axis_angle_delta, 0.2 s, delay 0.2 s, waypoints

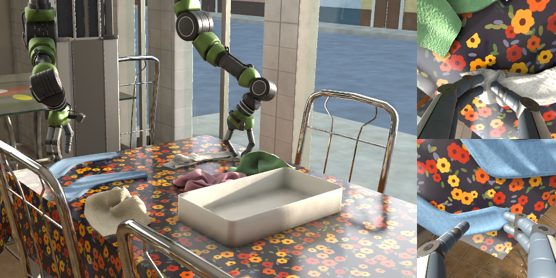R 291 -250 851, 3 0 -100, 67 -75 2, 59, tips 0 -39 145, 12 38 147, -12 38 147. L 459 314 801, 0 0 -100, -64 -77 0, 11, tips 0 16 145, 12 -13 147, -12 -12 147. Base. Camera 2038 -905 1391, -79 55 -26, 56 83 2

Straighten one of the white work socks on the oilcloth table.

right position: 0.0 -0.1 0.0; rotation: 0.30 0.81 -0.51 0.5; gripper: 5.9; thumb: 0.0 0.0 0.0; index: 0.0 0.0 0.0; middle: 0.0 0.0 0.1
left position: -0.1 0.0 -0.2; rotation: 0.16 -0.62 0.77 0.5; gripper: 0.2; thumb: 0.0 -0.4 0.1; index: 0.0 0.6 0.0; middle: 0.0 0.6 0.0
base: 0.0 0.0 0.0
